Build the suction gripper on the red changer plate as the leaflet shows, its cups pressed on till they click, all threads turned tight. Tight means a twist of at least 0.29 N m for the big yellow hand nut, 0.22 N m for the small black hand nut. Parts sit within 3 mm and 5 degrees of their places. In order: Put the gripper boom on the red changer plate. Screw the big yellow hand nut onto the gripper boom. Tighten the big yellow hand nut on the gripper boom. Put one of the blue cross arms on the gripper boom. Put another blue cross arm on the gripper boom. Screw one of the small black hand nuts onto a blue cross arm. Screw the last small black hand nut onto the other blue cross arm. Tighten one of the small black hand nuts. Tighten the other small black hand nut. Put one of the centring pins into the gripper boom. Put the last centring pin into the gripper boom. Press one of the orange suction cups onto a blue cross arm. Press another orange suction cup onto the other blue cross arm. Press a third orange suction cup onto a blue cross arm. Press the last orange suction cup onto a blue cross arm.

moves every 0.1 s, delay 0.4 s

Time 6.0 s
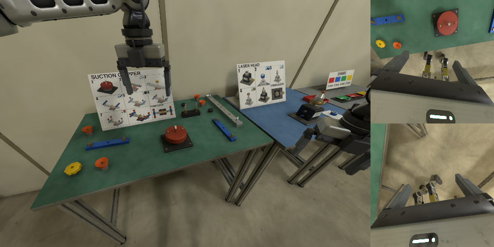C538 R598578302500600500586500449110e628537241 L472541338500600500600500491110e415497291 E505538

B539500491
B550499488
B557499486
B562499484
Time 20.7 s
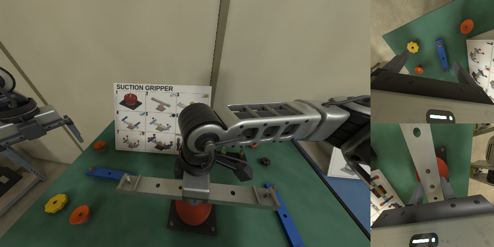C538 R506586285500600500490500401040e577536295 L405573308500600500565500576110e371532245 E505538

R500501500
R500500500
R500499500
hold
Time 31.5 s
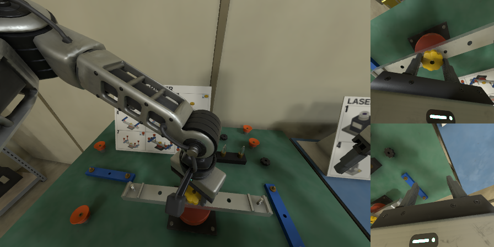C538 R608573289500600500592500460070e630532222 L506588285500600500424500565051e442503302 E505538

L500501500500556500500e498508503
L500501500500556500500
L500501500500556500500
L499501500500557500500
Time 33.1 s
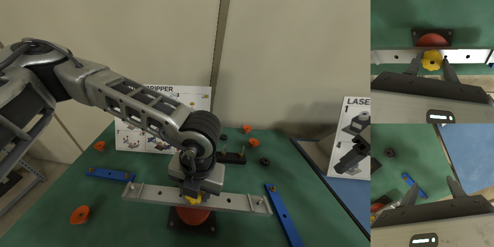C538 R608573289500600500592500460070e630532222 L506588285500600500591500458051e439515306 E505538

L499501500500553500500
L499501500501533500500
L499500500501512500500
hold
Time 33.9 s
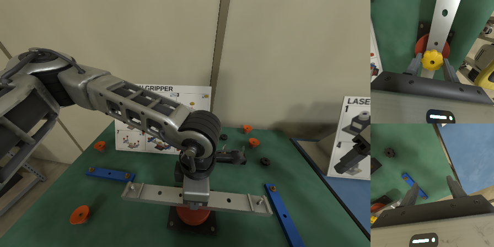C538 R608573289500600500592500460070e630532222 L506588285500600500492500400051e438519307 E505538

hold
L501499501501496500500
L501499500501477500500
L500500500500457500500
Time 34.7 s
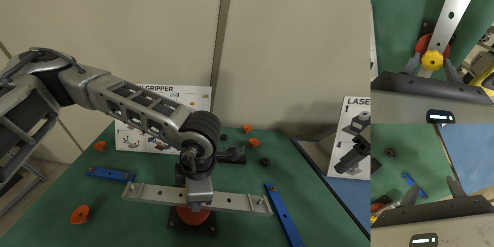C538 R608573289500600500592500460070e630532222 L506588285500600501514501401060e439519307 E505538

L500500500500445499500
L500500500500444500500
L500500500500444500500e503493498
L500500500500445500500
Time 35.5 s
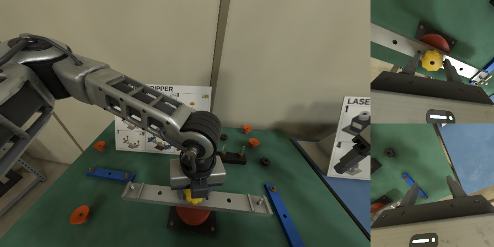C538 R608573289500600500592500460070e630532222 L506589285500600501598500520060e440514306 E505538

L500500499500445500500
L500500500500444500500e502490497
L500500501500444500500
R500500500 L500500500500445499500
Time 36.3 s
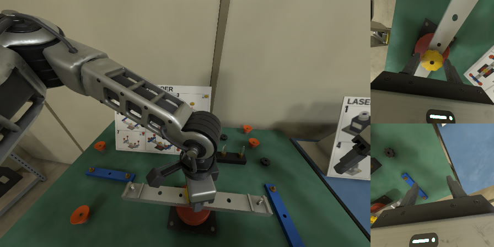C538 R608574289500600500592500460070e630532222 L506589285500600500474500597060e441508304 E505538

L500500500500445500500
L500500500500444500500
L500500500501444500500
L500500500501445500500
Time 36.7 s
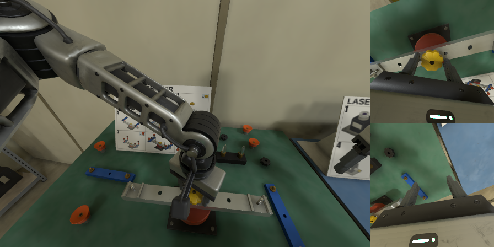C538 R608573289500600500592500460070e630532222 L505589285500600500412500547060e442503302 E505538

L500500500500445500500e507485492
L500500500500448500500
L500500500500467500500
L500500500500488500500
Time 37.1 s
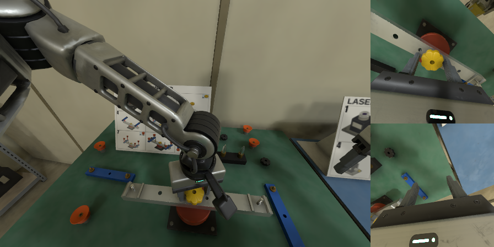C538 R608573289500600500592500460070e630532222 L506589285500600501405500468060e444499300 E505538

hold
L500499500500500500500
L500499500500500500475
L500500500
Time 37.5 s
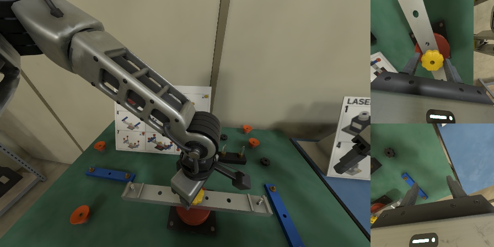C538 R608573289500600500592500460070e630532222 L506589285500600501439500421060e447494297 E505538

hold
hold
L500500500500504500500
L500500500500523500500
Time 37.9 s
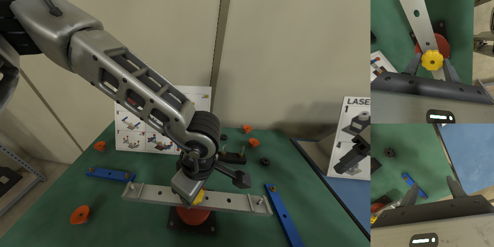C538 R608573289500600500592500460070e630532222 L506589285500600501440500420050e447494297 E505538

L500501500500543500500
L500501500500553500500
L500501500500555500500
L500501500500555500500
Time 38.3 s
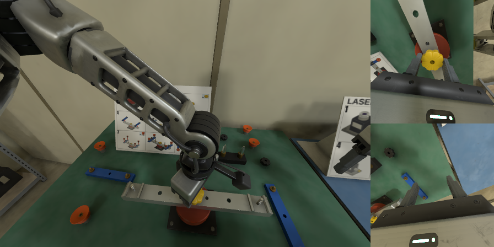C538 R608573289500600500592500460070e630532222 L506589285500600501435500424050e447494297 E505538

L500501500500555500500
L499501500500555501500
L499501500500555501500e497508504
L499501500500555501500
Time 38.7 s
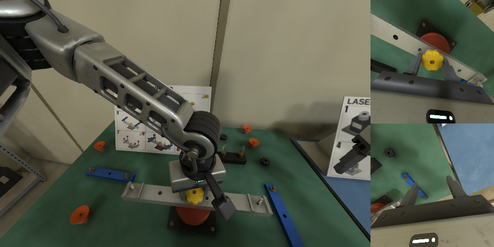C538 R608573289500600500592500460070e630532222 L506589285500600501400500490050e444499300 E505538

L499501500500555501500
L499501500500555501500
L499501500500556501500
L499501500500555501500e499506502
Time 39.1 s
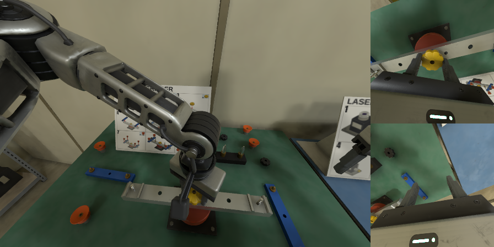C538 R608574289500600500592500460070e630532222 L506589285500600500424500565050e442504303 E505538

L499501500501555501500
L499501500501555501500
L499501501501555501500
L499501501501555501500
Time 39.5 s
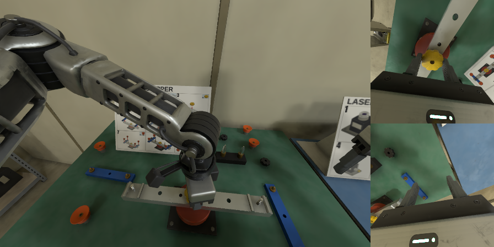C538 R608574289500600500592500460070e630532222 L506589285501600500495500600050e441509304 E505538

L499501501501556501500e501504501
L499501501501556500500
L499501501501555500500
L499501501501555500500
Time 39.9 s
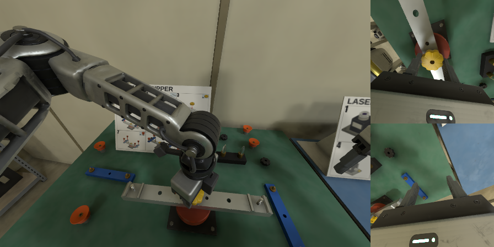C538 R608573289500600500592500460070e630532222 L506589285500600500568500573050e440512305 E505538

L499501501501555500500
L500501501501555500500e500503501
L500501501501555500500
L500501501501555500500
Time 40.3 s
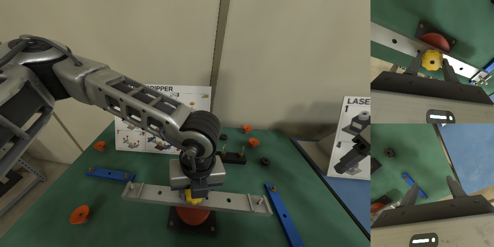C538 R608573289500600500592500460070e630532222 L506589285500600499600500501050e439515306 E505538

L500501501501555500500
L500501501501555500500e499504501
L500501501500552500500
L500501501500533500500
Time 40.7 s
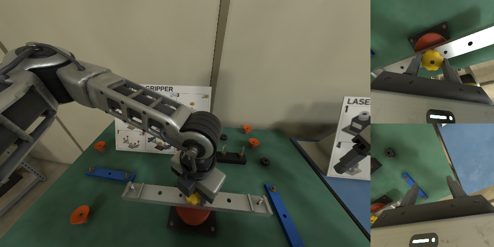C538 R608573289500600500592500460070e630532222 L506589285500600500569500428050e439517307 E505538

hold
L500500500500502500500
hold
hold
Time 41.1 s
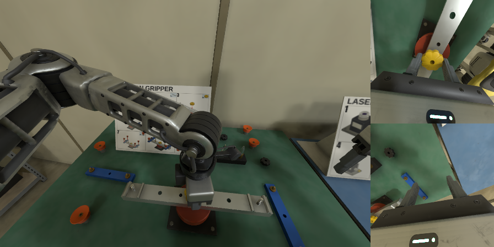C538 R608573289500600500592500460070e630532222 L506589285499600500501500400050e439519307 E505538

L500500500500500499510
hold
hold
hold
L500500500500496500500
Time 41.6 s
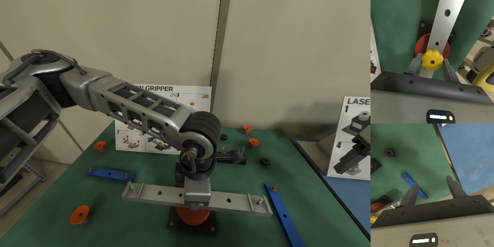C538 R608573289500600500592500460070e630532222 L506589285499600500497500400050e439520307 E505538

L500500500500477500500
L500500500500457500500e501494499
L500500500500447500500
L500500500500445500500
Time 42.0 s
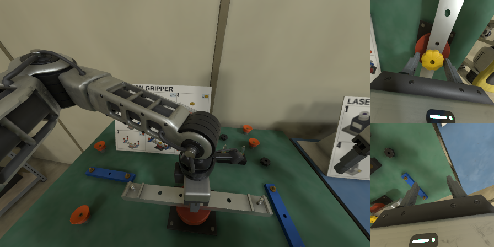C538 R608573289500600500592500460070e630532222 L505589285500600500497500400060e438520307 E505538

L500501500500445500500e501494499
L500500500500445500500
L500500500500445500500
L500500500500445500500
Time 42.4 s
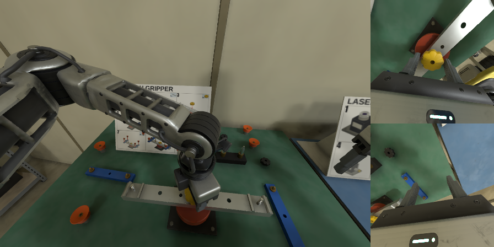C538 R608573289500600500592500460070e630532222 L505589285500600500547500412060e439518307 E505538

L500500500500445500500e502492498
L500500500500445500500
L500500500500445500500
L500500500500445499500
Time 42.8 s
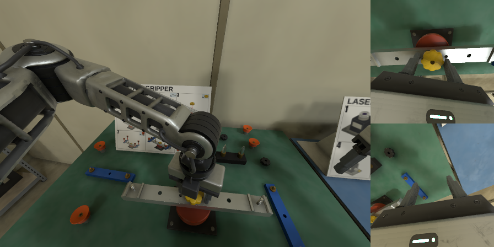C538 R608573289500600500592500460070e630532222 L505589285500600500596500473060e439516306 E505538

L500500500500445499500e503492497
L500500500500445500500
L501500500500445500500
L500500500500444500500
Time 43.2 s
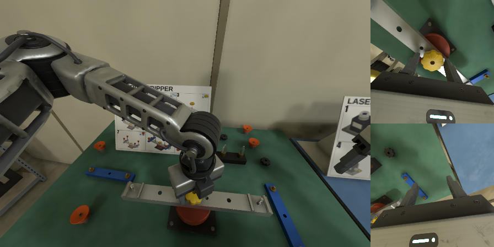C538 R608573289500600500592500460070e630532222 L505589285500600500586500551060e440513306 E505538

L500500501500444500500
L500500500500445500500e503489496
L500500500500445500500
L500499500501445500500
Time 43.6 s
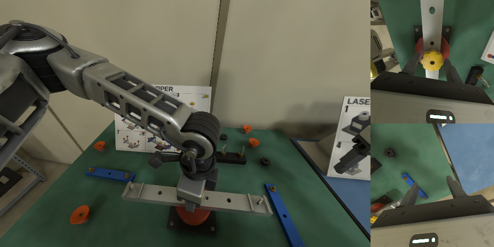C538 R608573289500600500592500460070e630532222 L506589285500600500523500597060e441510305 E505538

L500500500500445500500
L500500500500445500500
L500500500500445500500
L500500500500445500500e505488495
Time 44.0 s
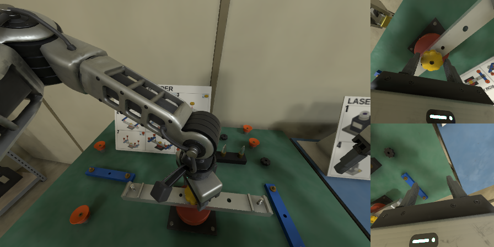C538 R608573289500600500592500460070e630532222 L506589285500600500444500583060e442506303 E505538

L500500500500445500500
L500500500501445500500
L500500500500445500500
L500500500500448499500
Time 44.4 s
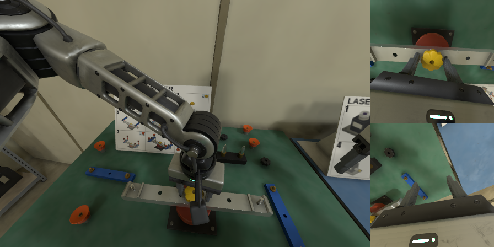C538 R608573289500600500592500460070e630532222 L506589285500600500401500517060e443502302 E505538

L500500500500467500500
L500500499500488500500
hold
hold
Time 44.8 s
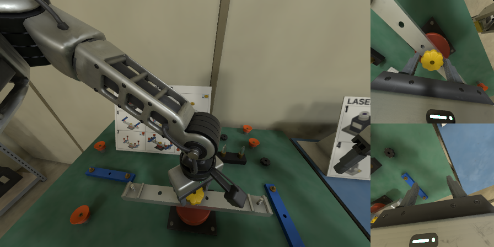C538 R608573289500600500592500460070e630532222 L506589285500600500420500441060e445497299 E505538

L499500500500500500475
hold
L500500500
hold
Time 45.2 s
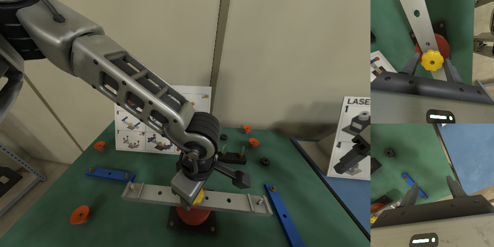C538 R608573289500600500592500460070e630532222 L506589285500600501440500420060e446495298 E505538

L500500500500504500500
L500500500500523500500
L500500500500543500500
L500500500500553501500e497509505
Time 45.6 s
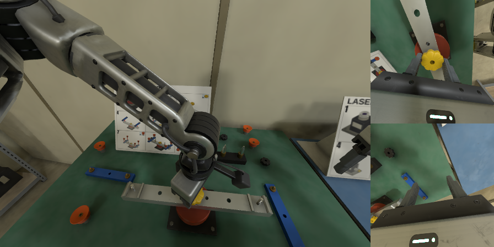C538 R608573289500600500592500460070e630532222 L506589285500600500441500420051e446495298 E505538

L500500500500555501500
L500500500500556501500
L500500500500556501500
L499500500500556501500
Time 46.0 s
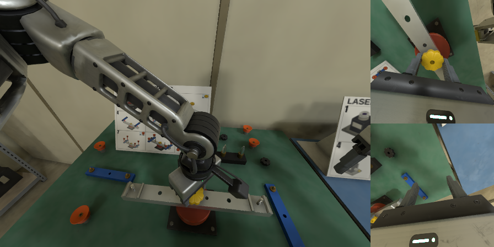C538 R608573289500600500592500460070e630532222 L506589285500600500418500442051e445498300 E505538

L499500500500555501500
L499500500500555501500e498507503
L499500500501556501500
L499500500501556501500
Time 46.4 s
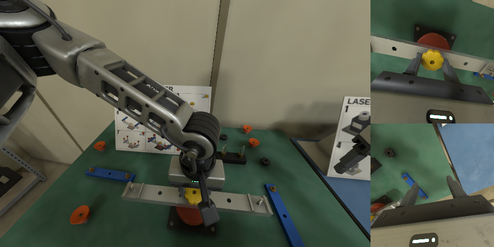C538 R608573289500600500592500460070e630532222 L506589285500600500402500520051e443503302 E505538

L499500500501555501500
L499500500501555501500
L499500500501556501500e499505502
L499500501501556500500
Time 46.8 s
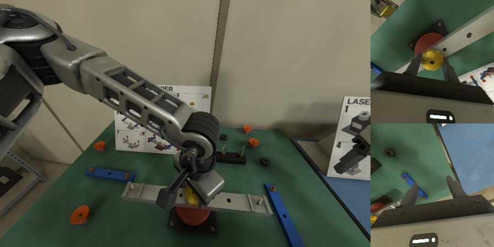C538 R608573289500600500592500460070e630532222 L506589285500600500447500585051e441507304 E505538

L499500501501556500500
L499500501501555500500
L499500501501555500500e499503501
L499500501501556500500
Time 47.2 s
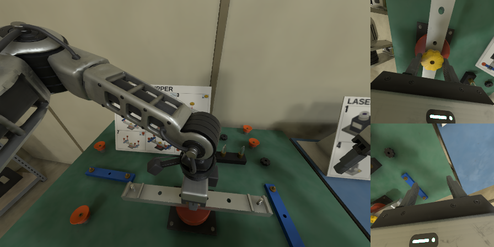C538 R608573289500600500592500460070e630532222 L506589285500600500526500597051e440511305 E505538

L499500501501556500500
L499500501501555500500
L499500501501555500500
L500500501501556500500e498503501
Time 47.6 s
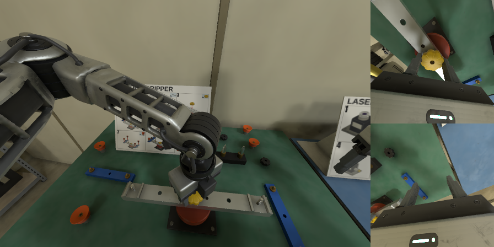C538 R608574289500600500592500460070e630532222 L506589285500600500588500548051e440514306 E505538

L500500501500556500500
L500500501500555500500
L500500501500555500500
L500500501500556500500e500501500
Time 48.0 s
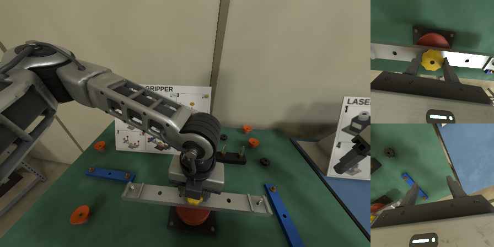C538 R608574289500600500592500460070e630532222 L506589285500600500595500469051e439517306 E505538

L500500501500552500500
L500500500500533500500
hold
L500500500500502500500
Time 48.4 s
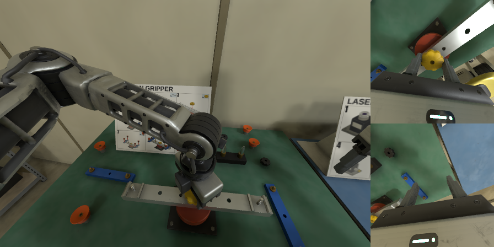C538 R608573289500600500592500460070e630532222 L506589285500600500543500410051e439519307 E505538

hold
L500500500500500500510
L500500500500500500509
hold
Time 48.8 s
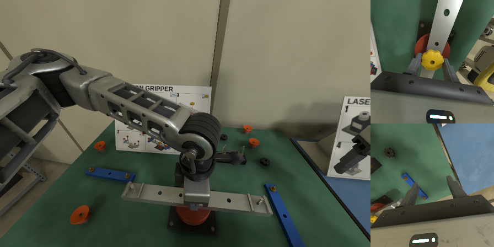C538 R608573289500600500592500460070e630532222 L506589285500600500494500400051e439519307 E505538

hold
L500500500500496500500
L500500500500478500500
L500500500500457500500
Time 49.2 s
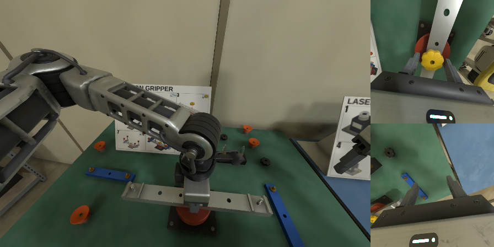C538 R608573289500600500592500460070e630532222 L506589285500600500494500400060e439519307 E505538

L500500500500447500500
L500500500500445500500e500494499
L500500500500445499500
L500500500500445499500
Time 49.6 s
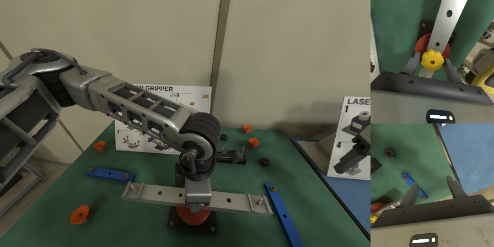C538 R608573289500600500592500460070e630532222 L506589285500600500507500400060e439519307 E505538

L500500500500445500500
L500500500500444500500e503491498
L500500500500444500500
L500500500500445500500
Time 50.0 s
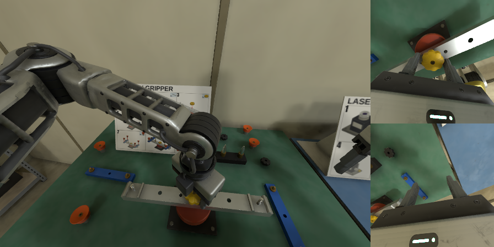C538 R608573289500600500592500460070e630532222 L506589285500600500576500435060e439517306 E505538

L500500500500445500500
L500500500500445500500
L500500500500445499500
L500500500500445499500e502491497
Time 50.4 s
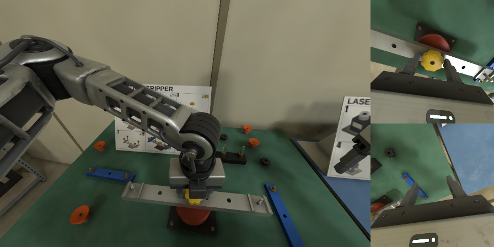C538 R608573289500600500592500460070e630532222 L505589285500600500599500511060e440514306 E505538

L500500500500445500500
L501499500500445500500
L500500500500444500500
L500500500500444500500
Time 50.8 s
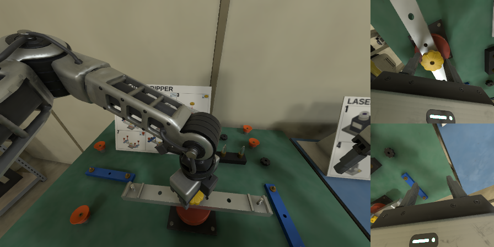C538 R608573289500600500592500460070e630532222 L506589285500600500561500579060e440513306 E505538

L500500500500445500500e504489496
L500500500500445500500
L500500500500445500500
L500500500500445500500
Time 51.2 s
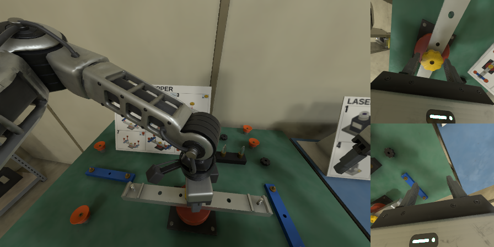C538 R608573289500600500592500460070e630532222 L506589285500600500484500599060e441509304 E505538

L500500500500445500500
L500500500500445500500
L500500500501445500500e505486494
L500500500500444500500
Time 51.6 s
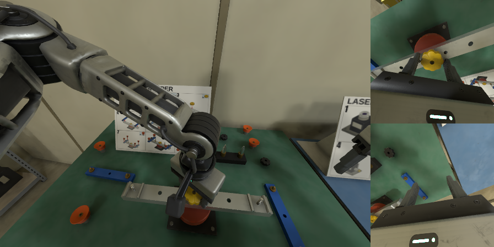C538 R608573289500600500592500460070e630532222 L506589285500600500417500556060e442505303 E505538

L500499500500444500500
L500500500500448500500
L500500500500468500500
L500500500500488500500
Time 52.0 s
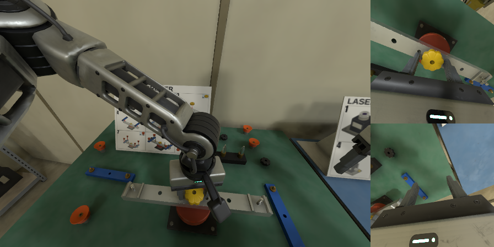C538 R608573289500600500592500460070e630532222 L506589285500600500402500479060e444501301 E505538

hold
hold
L500500500500501500475
hold
